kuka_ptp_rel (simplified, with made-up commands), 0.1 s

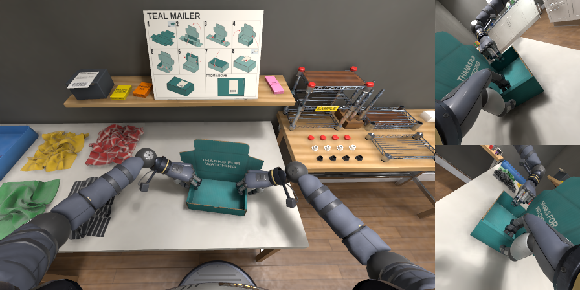R joints 13 32 -30 92 80 -63 -71, 435 -116 58, 4 23 -97, 11 97 24, 23, tips 15 28 124, 23 66 125, 6 66 124, -10 42 58, -22 41 52. L joints 31 35 -50 79 98 -64 -83, 460 110 59, -2 -24 -97, 11 96 -24, 22, tips 16 -29 123, 23 -65 125, 7 -65 124, -11 -43 57, -22 -41 52. Torso joints 828. Base. Head 0 50. Camera 127 0 735, 64 0 -77, 0 -100 0

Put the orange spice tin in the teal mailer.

R: PTP_REL {A1 -0.36, A2 2.12, A3 0.28, A4 5.85, A5 -2.66, A6 -0.12, A7 4.09}
R: GRIP(37.6)
R: SET_thumb({thumb_x -0.1, thumb_y -1.8, thumb_z 0.5})
R: SET_index({index_x -0.2, index_y 2.7, index_z 0.6})
R: SET_middle({middle_x 0.0, middle_y 2.7, middle_z 0.4})
R: SET_ring({ring_x -0.5, ring_y -0.2, ring_z 1.3})
R: SET_little({little_x 0.5, little_y -0.8, little_z 1.3})
L: PTP_REL {A1 0.11, A2 2.87, A3 0.16, A4 6.55, A5 -2.55, A6 1.05, A7 4.18}
L: GRIP(39.1)
L: SET_thumb({thumb_x -0.1, thumb_y 2.1, thumb_z 0.3})
L: SET_index({index_x 0.0, index_y -2.4, index_z 0.1})
L: SET_middle({middle_x 0.0, middle_y -2.5, middle_z 0.0})
L: SET_ring({ring_x -0.3, ring_y -0.8, ring_z 1.0})
L: SET_little({little_x -0.3, little_y 0.4, little_z 1.9})
